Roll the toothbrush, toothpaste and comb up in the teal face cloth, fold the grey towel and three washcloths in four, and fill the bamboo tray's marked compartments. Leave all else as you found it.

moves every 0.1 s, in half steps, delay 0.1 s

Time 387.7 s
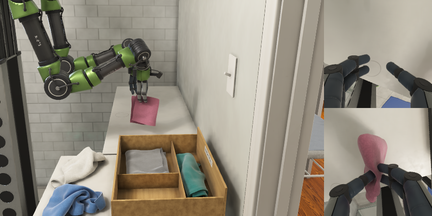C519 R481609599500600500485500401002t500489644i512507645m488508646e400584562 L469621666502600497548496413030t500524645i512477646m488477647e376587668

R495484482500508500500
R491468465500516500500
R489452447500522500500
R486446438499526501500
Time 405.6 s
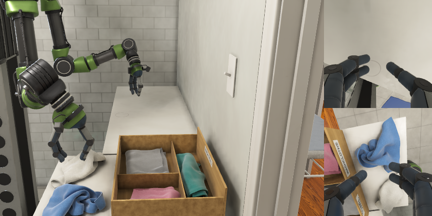C519 R439608461500600500400500501039t500471646i512528647m488527647e387584533 L468620666502600497548496413030t500524645i512477646m488477647e376587668

hold
R482516478501502499500
R464534454500504497500
R447554428500506494500
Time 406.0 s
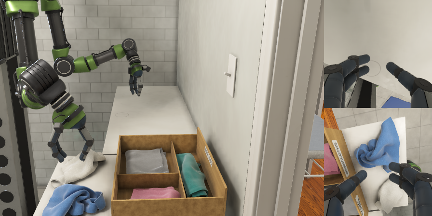C519 R438609460500600500400500501039t500471646i512528647m488527647e387584533 L469621666502600497548496413030t500524645i512477646m488477647e377587668

R439562418500506494500
R439562418498506496500
R447554428498506496500
R464534454
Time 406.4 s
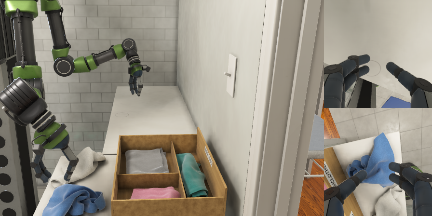C519 R429619447502600501400502505039t500471646i512528647m488527647e385582527 L468620666502600497548496413030t500524645i512477646m488477647e376587668

hold
R493502496
hold
hold
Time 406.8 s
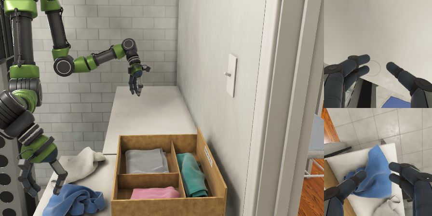C519 R425623441504600500400503506039t500471646i512528647m488527647e384581524 L468621666502600497548496413030t500524645i512477646m488477647e377587668

hold
R497504497500488500500t500503499i500497499m500498499
R497510494500476500500t500513496i500490497m500490497
R495518493500466500500t500504499i500497499m500498499
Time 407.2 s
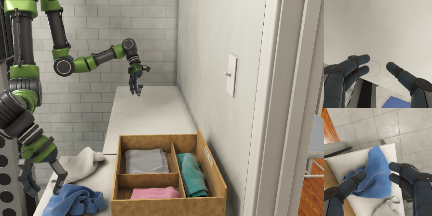C519 R425623440503600500400503505038t500472646i512527647m488527646e384581524 L469621666502600497548496413030t500524645i512477646m488477647e377587668

R494526492500462500500t500512496i500490498m500491498
R494534492499460499500t500497502i500501502m500501502
R495538490499460499500t500504499i500497500m500497500
R494542495500464500500t500494503i500504502m500503502
